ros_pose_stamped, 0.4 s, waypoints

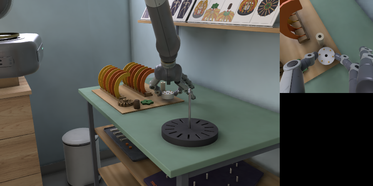R 651 366 43, 17 51 -84, 95 -31 1, 48, tips 0 -37 175, 30 108 170, 0 34 177, -30 108 170. Base. Camera 232 -800 414, 23 93 -29, 97 -25 -3
pose: {position: {x: 0.6507, y: 0.3657, z: 0.0433}, orientation: {x: -0.776, y: -0.563, z: -0.230, w: 0.164}}
gripper: {position: 0.0479}
thumb: {thumb_x: 0.0000, thumb_y: -0.0372, thumb_z: 0.1753}
index: {index_x: 0.0303, index_y: 0.1076, index_z: 0.1702}
middle: {middle_x: 0.0000, middle_y: 0.0340, middle_z: 0.1770}
ring: {ring_x: -0.0303, ring_y: 0.1077, ring_z: 0.1701}
base: {forward: 0.0000, left: 0.0000, turn_left: 0.000}

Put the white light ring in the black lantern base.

pose: {position: {x: 0.6442, y: 0.3105, z: 0.0968}, orientation: {x: -0.776, y: -0.563, z: -0.230, w: 0.164}}
gripper: {position: 0.0333}
thumb: {thumb_x: 0.0000, thumb_y: -0.0098, thumb_z: 0.1664}
index: {index_x: 0.0303, index_y: 0.1030, index_z: 0.1733}
middle: {middle_x: 0.0000, middle_y: -0.0052, middle_z: 0.1620}
ring: {ring_x: -0.0303, ring_y: 0.1031, ring_z: 0.1732}
